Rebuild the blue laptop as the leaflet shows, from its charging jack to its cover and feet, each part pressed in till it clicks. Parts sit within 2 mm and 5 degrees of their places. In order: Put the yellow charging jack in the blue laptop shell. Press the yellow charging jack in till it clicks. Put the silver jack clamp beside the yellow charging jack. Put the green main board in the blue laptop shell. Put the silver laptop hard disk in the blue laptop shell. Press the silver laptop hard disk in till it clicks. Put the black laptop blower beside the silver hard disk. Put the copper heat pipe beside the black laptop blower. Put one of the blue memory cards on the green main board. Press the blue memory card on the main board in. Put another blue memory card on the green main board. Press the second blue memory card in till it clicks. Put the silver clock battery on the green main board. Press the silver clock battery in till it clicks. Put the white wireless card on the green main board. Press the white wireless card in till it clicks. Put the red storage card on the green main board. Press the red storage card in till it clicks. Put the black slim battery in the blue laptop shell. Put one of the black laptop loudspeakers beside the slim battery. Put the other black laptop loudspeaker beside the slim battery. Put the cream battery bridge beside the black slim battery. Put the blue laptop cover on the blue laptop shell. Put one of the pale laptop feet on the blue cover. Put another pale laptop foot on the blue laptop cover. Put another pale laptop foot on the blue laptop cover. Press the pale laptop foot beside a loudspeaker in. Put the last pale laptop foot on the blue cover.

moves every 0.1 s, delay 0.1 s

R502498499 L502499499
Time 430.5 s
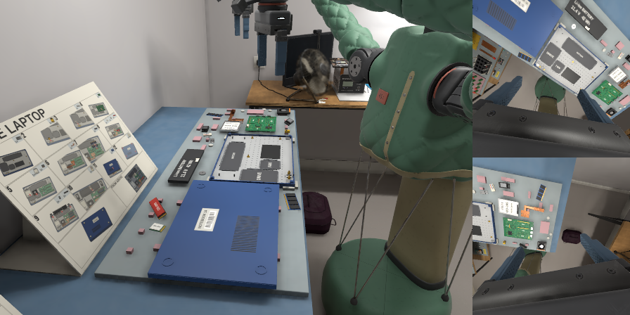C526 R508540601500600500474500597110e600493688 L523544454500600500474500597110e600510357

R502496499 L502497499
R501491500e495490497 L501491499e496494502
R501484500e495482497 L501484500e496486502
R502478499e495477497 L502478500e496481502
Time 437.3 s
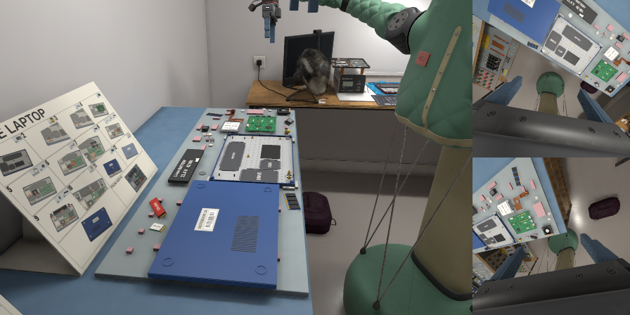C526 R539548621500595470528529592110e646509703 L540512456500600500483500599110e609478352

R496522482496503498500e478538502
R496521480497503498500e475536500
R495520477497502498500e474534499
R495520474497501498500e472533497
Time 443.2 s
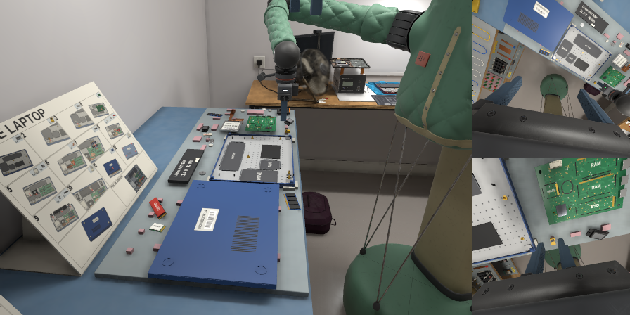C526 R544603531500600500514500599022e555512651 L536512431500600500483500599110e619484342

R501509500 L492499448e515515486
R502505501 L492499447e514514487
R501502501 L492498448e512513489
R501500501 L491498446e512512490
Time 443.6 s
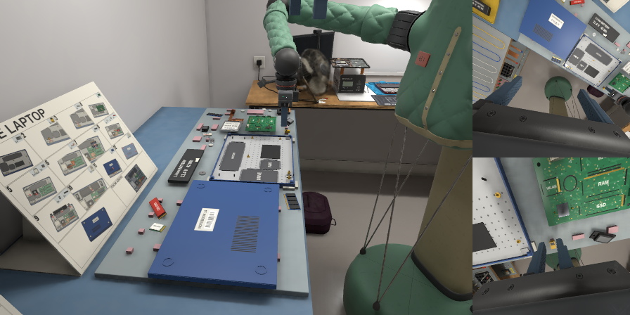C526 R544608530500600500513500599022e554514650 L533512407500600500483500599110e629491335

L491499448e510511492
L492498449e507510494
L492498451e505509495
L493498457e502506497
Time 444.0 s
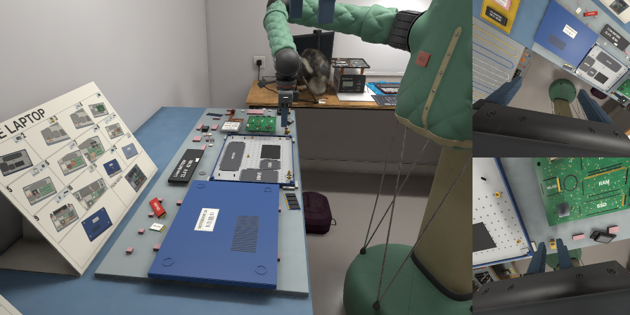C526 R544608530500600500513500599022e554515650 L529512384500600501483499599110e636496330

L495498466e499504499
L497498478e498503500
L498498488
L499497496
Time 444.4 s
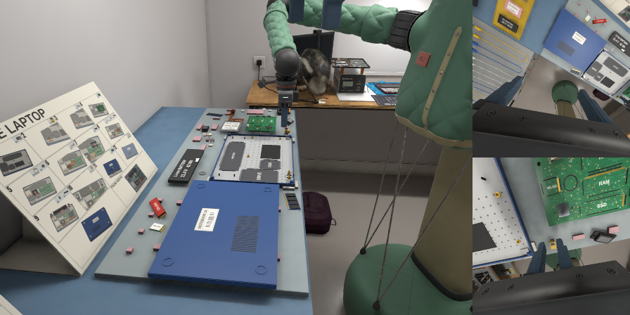C526 R544608530500600500513500599022e554515650 L527512370500600500483500599110e639498328

hold
hold
hold
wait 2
L502498502
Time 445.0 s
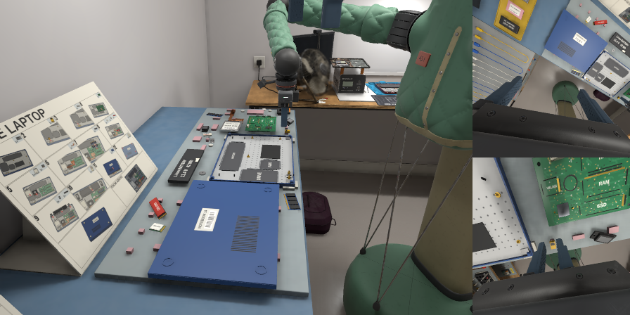C526 R544608530500600500513500599022e554514650 L527512369500600500483500599110e639498328

R500499502 L503496503
hold
R501499502
hold
hold
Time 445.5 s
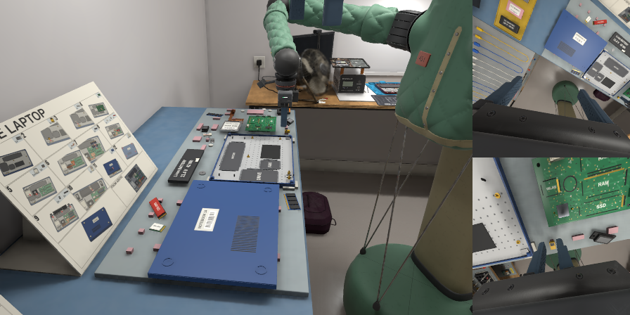C526 R544608531500600500513500599022e554515651 L527511369500600500483500599110e640498328

R501507501
R501513501500501500500
R501512502
R501509501
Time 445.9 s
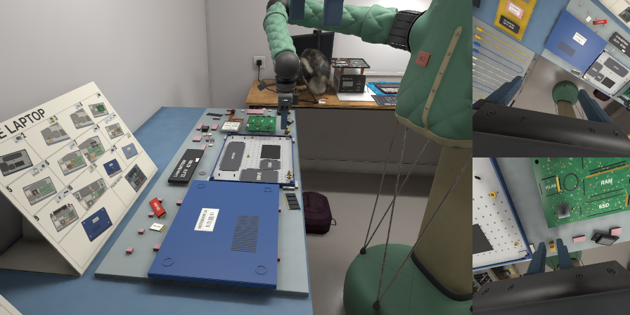C526 R544611531500600500514499599022e554516650 L527511369500600500483500599110e640498328

R501504501
L502498502
hold
hold
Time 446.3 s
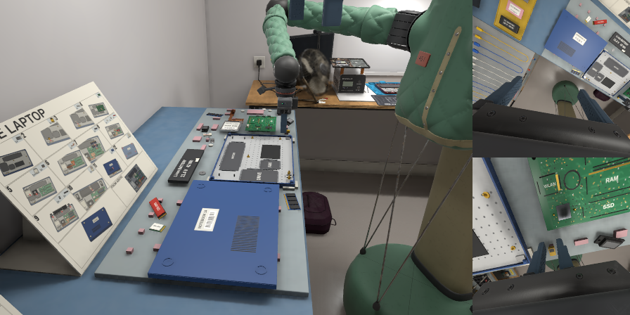C526 R544614531500600500514500599022e553518650 L527511369500600500483500599110e640498328

R501499501500500500478
hold
hold
hold
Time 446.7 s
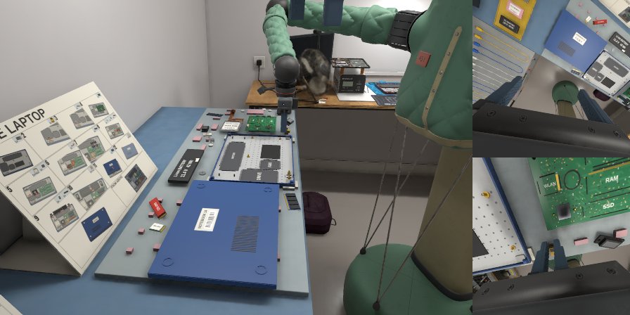C526 R544614531501600501514499599011e553518650 L527511369500600500483500599110e640498328

R501497501
R501488500
R500479499
R499474492e496486492
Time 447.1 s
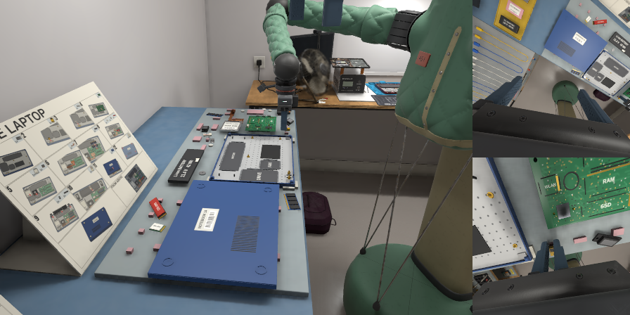C526 R544610531500600500514500599011e553517650 L527511369500600500483500599110e640498328

R499474483
R496481469
R494491458
R493498451e470496449
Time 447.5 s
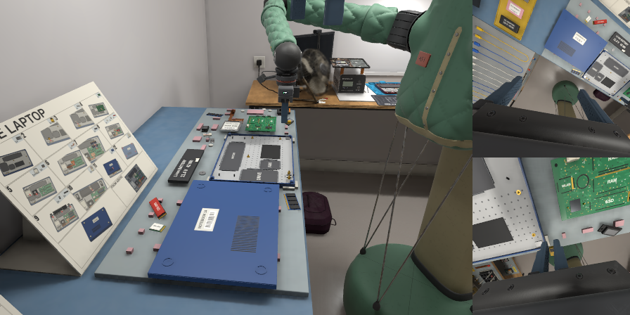C526 R543602520501600501514499599011e550511643 L527511369500600500483500599110e640498328

R493499449
R494499449
R494499449
R493498450499499501500e480503446
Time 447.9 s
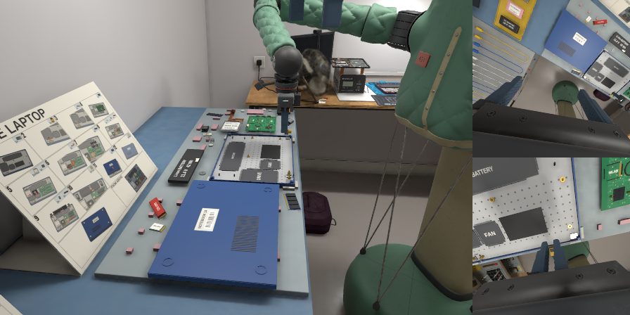C526 R540602497501600501514499599011e538510621 L527511369500600500483500599110e639498328

R494499450e483501445
R494499448
R493499449500500500500
R493498450
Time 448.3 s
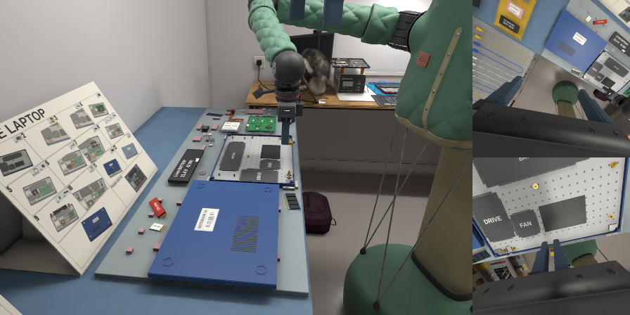C526 R537602474501600501514499599011e532510598 L527511369500600500483500599110e639498328

R494499452e492507448
R494501457e494508453
R495505464e496510459
R497511476
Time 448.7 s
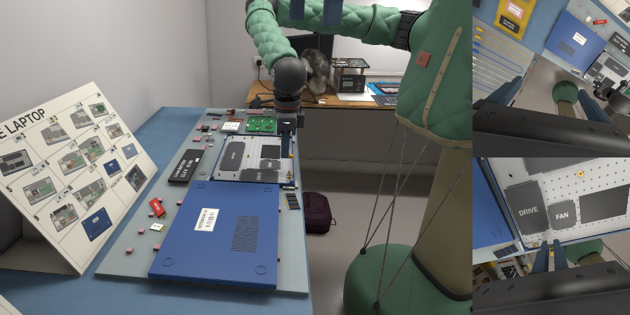C526 R534603453501600501514498599011e529512577 L527511369500600500483500599110e639498328

R499515487
R499513496
R501509500500499500500
R502505501
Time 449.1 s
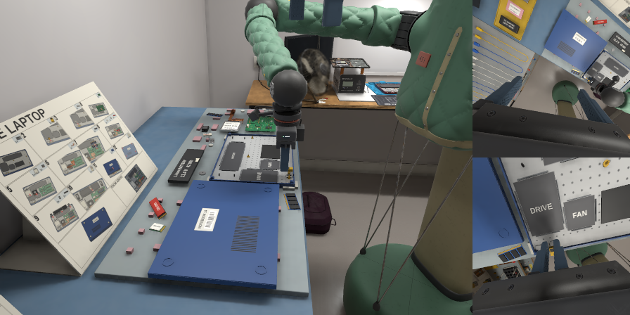C526 R533609448501600501513499599011e528516569 L527511369500600500483500599110e639498328

R501502501
hold
hold
hold
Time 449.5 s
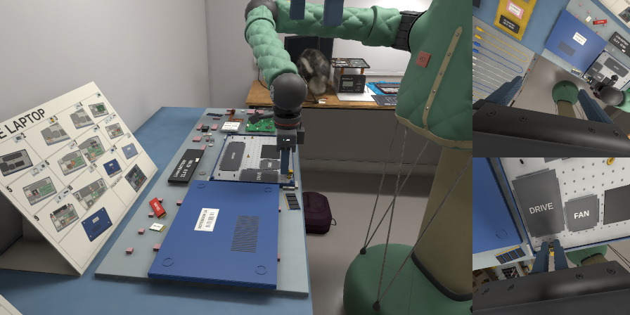C526 R533610448501600501513498599011e528517568 L527511369500600500483500599110e640498328

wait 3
R501501502499501500500
R501504502
R501505502499501500500
R501504501
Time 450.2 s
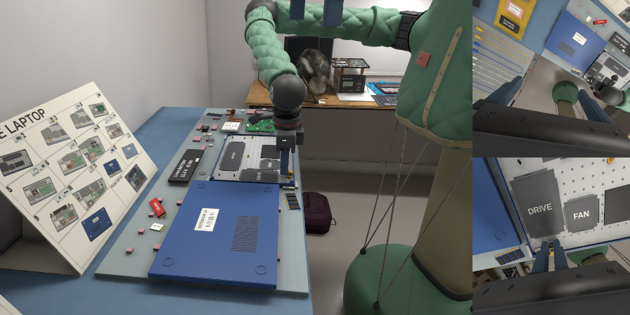C526 R533611448501600501514499599011e528518569 L527511369500600500483500599110e639498328

R501503501
R501501501
hold
hold
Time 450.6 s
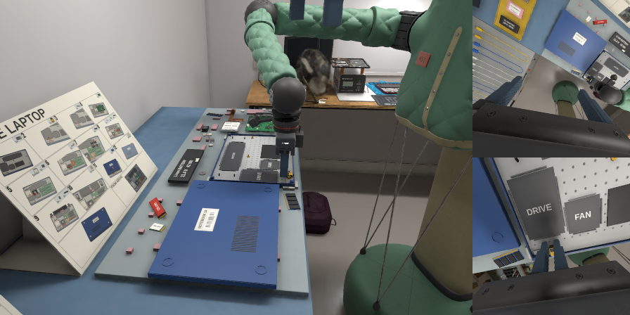C526 R533613448501600500514500599011e527519569 L527511369500600500483500599110e639498328

R501500501500500500510
R501500501500500500505
hold
hold
R501495501
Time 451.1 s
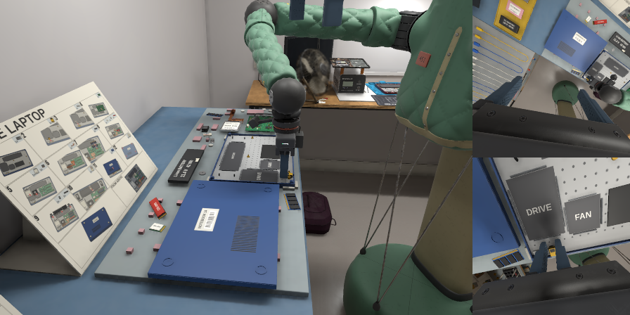C526 R533613448501600500514500599016e527519569 L527511369500600500483500599110e639498328

R501491501
R504490501
R508494500
R509497499500500501500
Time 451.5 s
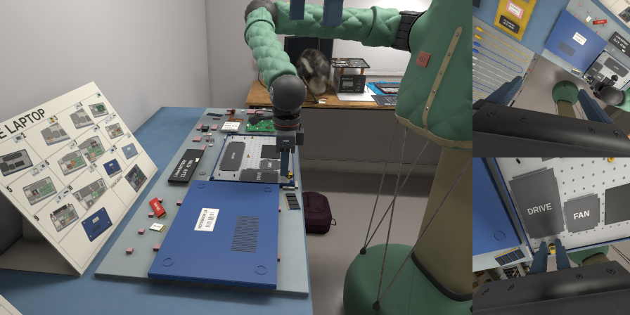C526 R534611448501600500514500599016e528518569 L527511369500600500483500599110e639498328

R508498499
R505498500
hold
hold
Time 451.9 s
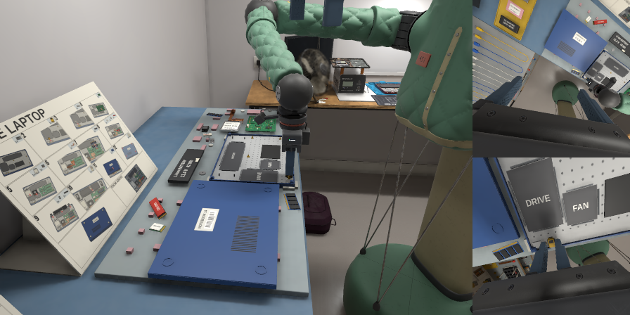C526 R537610447500600500514500599016e528517568 L527511369500600500483500599110e639498328

hold
hold
R502499501499500500484
hold
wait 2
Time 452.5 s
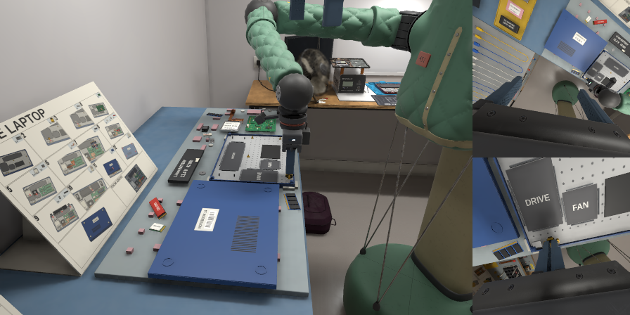C526 R537611448500600500514500599000e528518569 L527511369500600500483500599110e639498328

R501499501
R501501501e500501492
R501502501e500502492
R501501501e499508496
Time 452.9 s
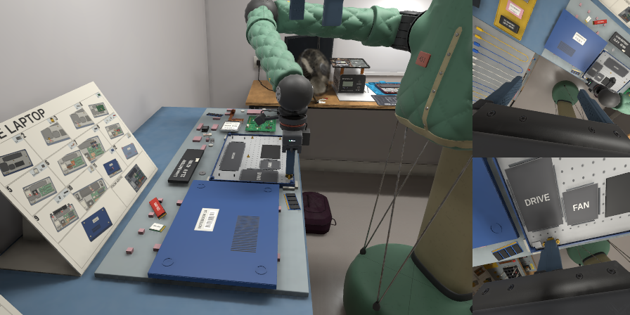C526 R537611447500600500514500599000e528517568 L527511369500600500483500599110e639498328

R500501502e499509496
hold
hold
hold
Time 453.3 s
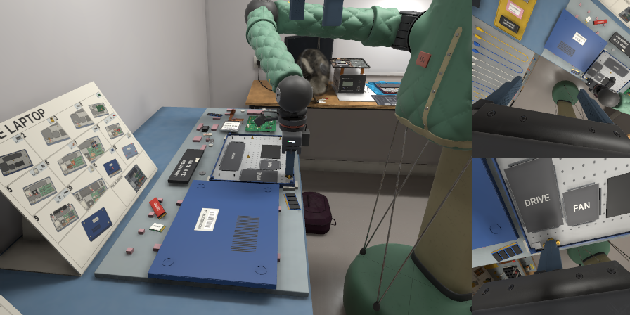C526 R537612448500600500514500599000e528517568 L527511369500600500483500599110e639498328

R501502501
R501504501
R501506501
R501508501
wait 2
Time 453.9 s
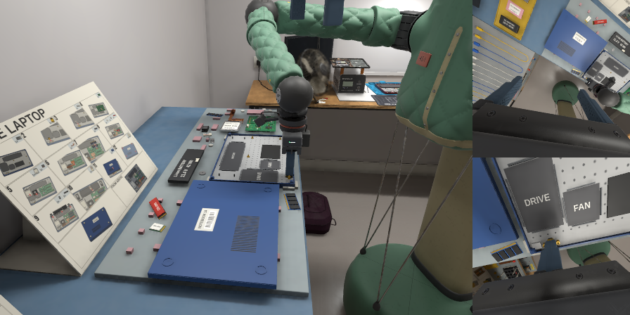C526 R537612447500600499514501599000e528518568 L527511369500600500483500599110e639498328

R501505501
R501502501
R501500501
R501499501
R501498501
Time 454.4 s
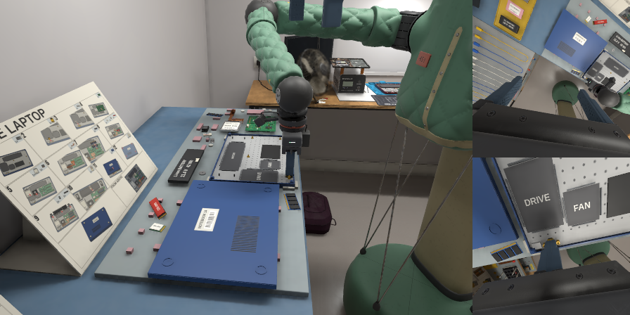C526 R537612447500600500514500599000e528518568 L527511369500600500483500599110e639498328

hold
hold
R501488502
R499477504
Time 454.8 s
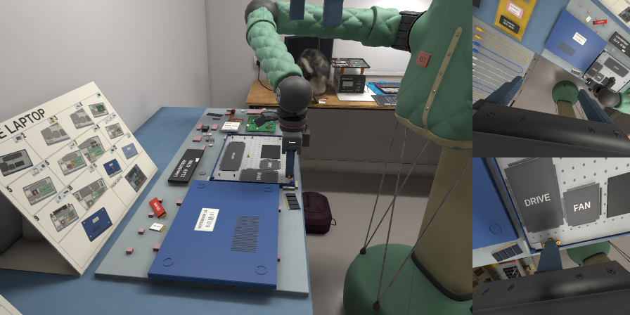C526 R537612447500600500514500599000e528518568 L527511369500600500483500599110e639498328

R494475510500499500500
R488479519500498500500e501493515
R479488530500498500500e502495524
R472495539500497500500
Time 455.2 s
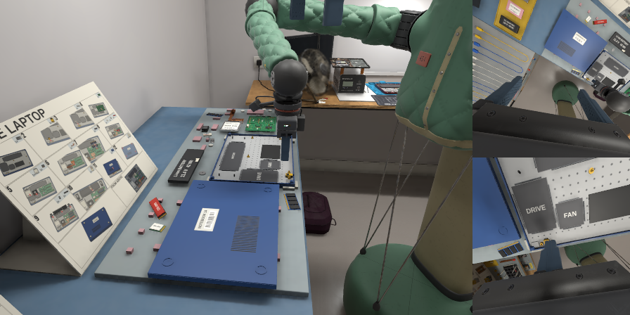C526 R533602453500600500512500599000e528513574 L527511369500600500483500599110e639497328

R468499544500496500500
R468498544500496500500
R469499544501496500500e504506531
R469499543500496501500e505504529
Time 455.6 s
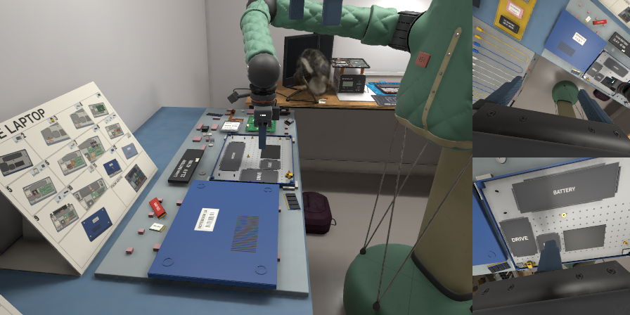C526 R518602471501600500507500600000e530514592 L527511369500600500483500599110e639498328

R469498542500496501500e506505529
R468499545500496500500e507507529
R468499545500496500500e507508527
R469499544500496500500e507509525
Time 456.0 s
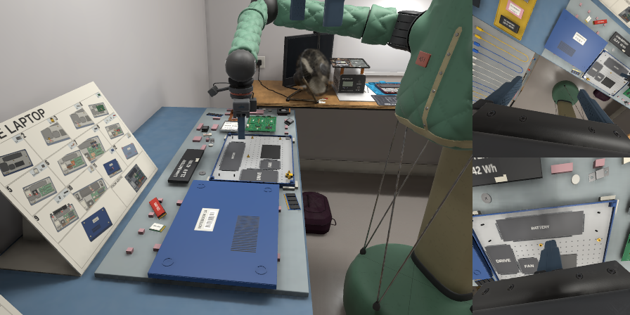C526 R504602490500600499500501600000e533514608 L527511369500600500483500599110e640498328

R468499544500496500500e507507522
R469499543501496500500
R471499540501497501500
R476503534500497501500
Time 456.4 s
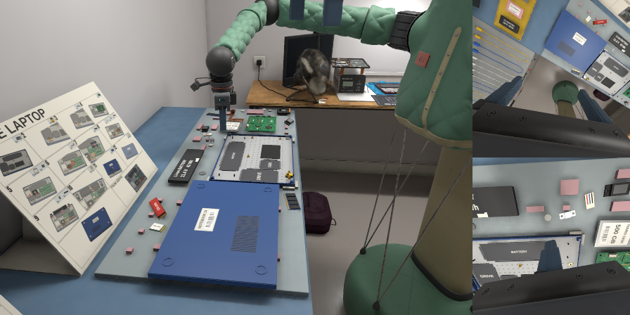C526 R489602508501600500494500600000e537515620 L527511369500600500483500599110e640498328

R483509525
R490514516500499500500e498511499
R495513507e496509494
R499510502e496507493
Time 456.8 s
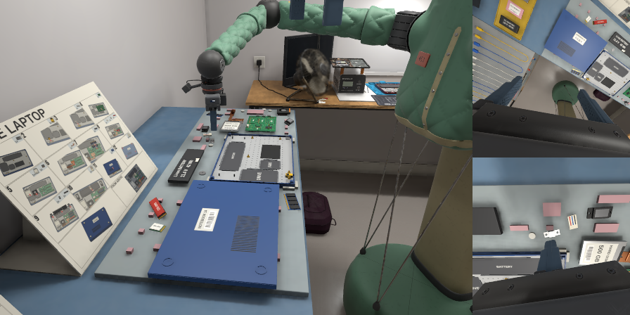C526 R482607517500600500492500600000e539519626 L527511369500600500483500599110e640498328

R501506501
R501502501
hold
hold
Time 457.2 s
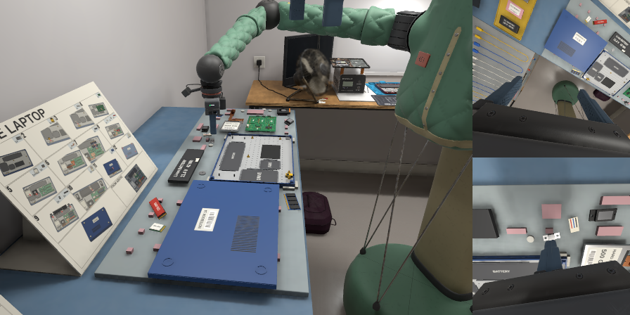C526 R482610517500600500492500600000e539520626 L527511369500600500483500599110e640498328

hold
hold
R501503502500500500524
R501508502
R501511502
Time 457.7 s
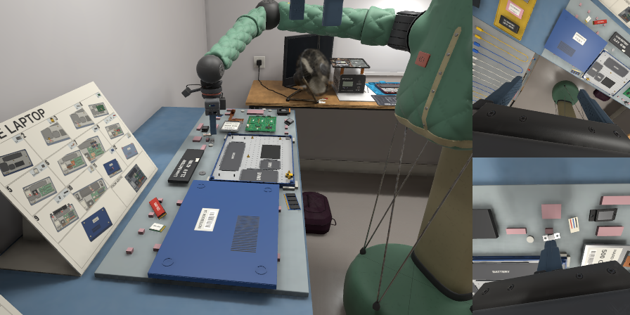C526 R482610517500600500492500600002e539520626 L527511369500600500483500599110e640498328

R501510502
R501507502
R501504501
hold
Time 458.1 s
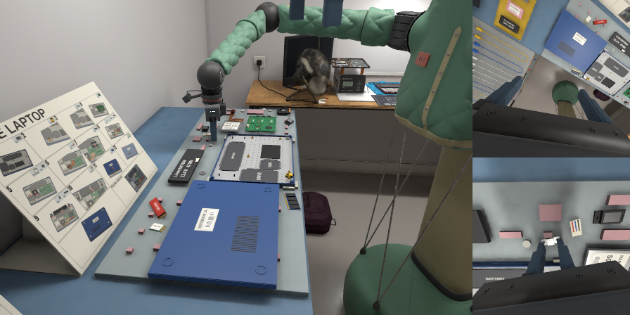C526 R482615518500600500492500600024e539523626 L527511369500600500483500599110e640498328

hold
R501499501
hold
R501499501500501500476
hold
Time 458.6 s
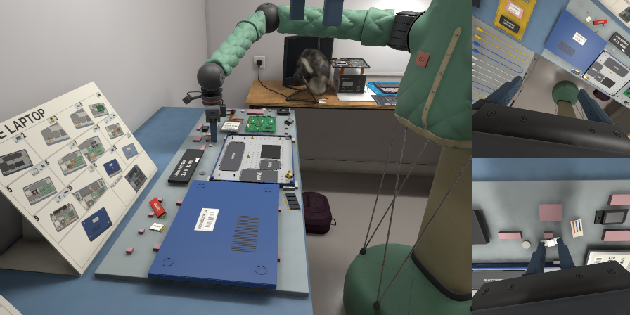C526 R482616518500600500492500600024e539523626 L527511369500600500483500599110e640498328

hold
hold
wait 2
R501497501
R501488501
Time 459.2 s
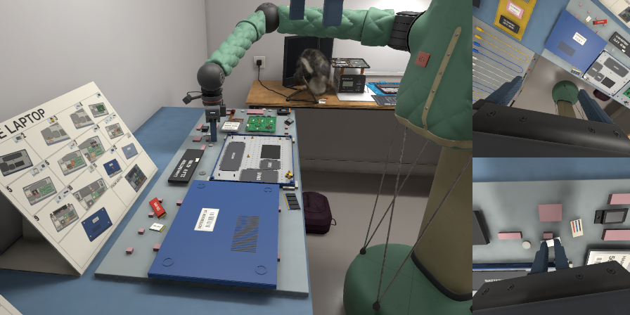C526 R482616518500600500493500600013e539523626 L527511369500600500483500599110e640498328

R501479501e499492496
R503476501
R505478501
R509490500
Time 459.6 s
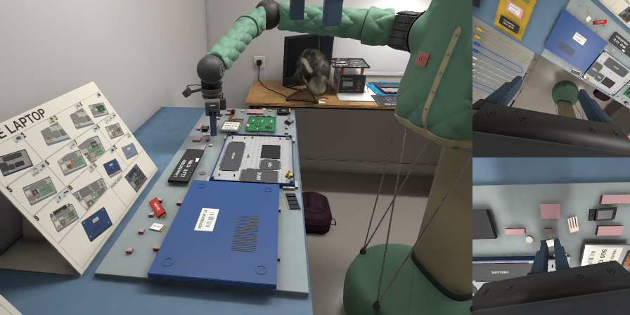C526 R482609518500600500493500600013e539519626 L527511369500600500483500599110e640498328

R511502499
R508514499500499500500
R503522500
R502521501e495511492
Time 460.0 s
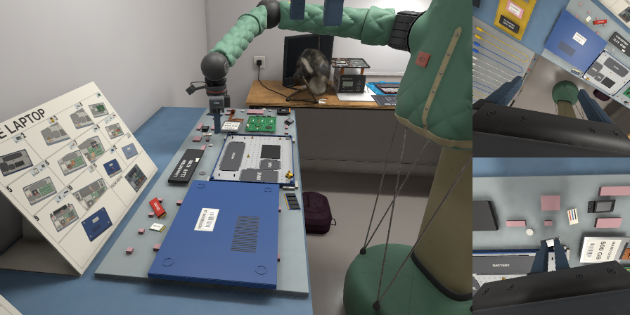C526 R486609517500600500492500600013e540520627 L527511369500600500483500599110e640498328

R501512501e496507493
hold
R501500501
hold
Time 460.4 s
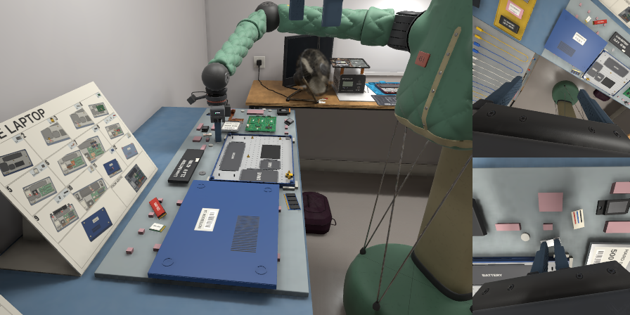C526 R486616517500600500492500600013e539522626 L527511369500600500483500599110e640498328

R501499501
R501499501500500500510
R501499501500500500505
hold
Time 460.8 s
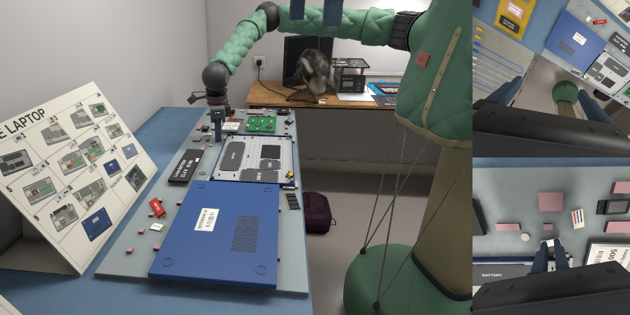C526 R486616517500600500492500600014e539522626 L527511369500600500483500599110e640498328

hold
R501497501
R501488501
R501479501500498500500
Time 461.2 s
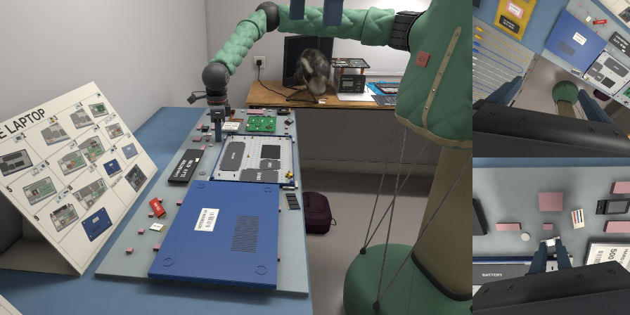C526 R486615517500600500492500600018e539522626 L527511369500600500483500599110e640498328

R501477501500492500500
R500480501500485500500
R500488501500474500500e498500496
R500495501500464500500e497502494
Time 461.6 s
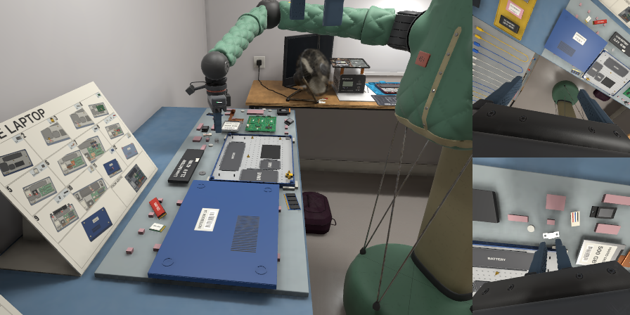C526 R486607517500600500475500597018e540519628 L527511369500600500483500599110e640498328

R499498501500457500500e497506495
R499498501500455500500e497506495
R499498501499455500500
R500498501500457500500e496506493
